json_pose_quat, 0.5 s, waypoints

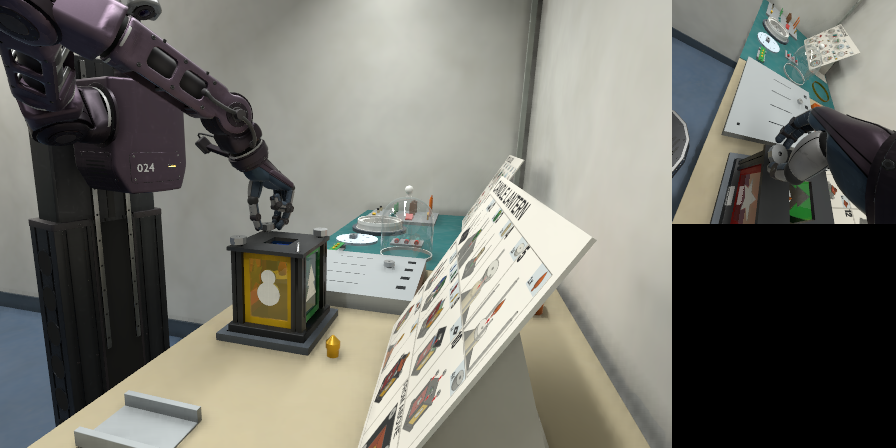R 413 3 136, 0 -7 -100, 20 98 -7, 27, tips 12 20 104, 20 59 106, 5 59 105, -8 34 54, -18 33 49. Base. Camera 900 -563 287, -51 84 -20, 85 52 2
{"arm": {"position": [0.413, 0.003, 0.136], "rotation": [0.005, 0.100, 0.994, -0.036], "gripper": 0.027, "thumb": [0.012, 0.020, 0.104], "index": [0.020, 0.059, 0.106], "middle": [0.005, 0.059, 0.105], "ring": [-0.008, 0.034, 0.054], "little": [-0.018, 0.033, 0.049]}, "base": [0.000, 0.000, 0.000]}

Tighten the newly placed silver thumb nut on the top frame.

{"arm": {"position": [0.413, 0.002, 0.135], "rotation": [-0.009, -0.238, 0.971, -0.030], "ring": [-0.008, 0.034, 0.055], "little": [-0.017, 0.033, 0.049]}}
